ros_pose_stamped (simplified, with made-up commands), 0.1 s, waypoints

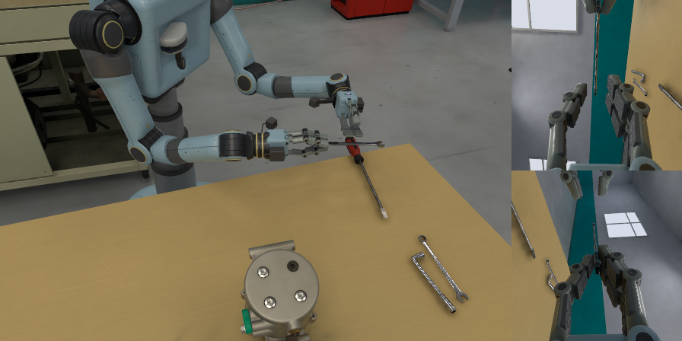R 613 -115 188, 88 47 4, -3 -2 100, 5. L 657 -3 184, 50 -86 4, 2 -3 -100, 26. Camera 851 -938 824, -35 67 -65, 88 47 1
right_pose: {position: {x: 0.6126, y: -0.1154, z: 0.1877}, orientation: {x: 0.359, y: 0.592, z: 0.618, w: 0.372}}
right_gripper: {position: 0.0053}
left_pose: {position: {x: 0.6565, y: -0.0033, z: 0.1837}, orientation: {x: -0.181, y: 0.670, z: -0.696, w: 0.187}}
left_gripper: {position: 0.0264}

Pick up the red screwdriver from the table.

right_pose: {position: {x: 0.6121, y: -0.1153, z: 0.1880}, orientation: {x: 0.358, y: 0.592, z: 0.619, w: 0.372}}
right_gripper: {position: 0.0000}
left_pose: {position: {x: 0.6764, y: -0.0376, z: 0.1890}, orientation: {x: -0.183, y: 0.671, z: -0.694, w: 0.186}}
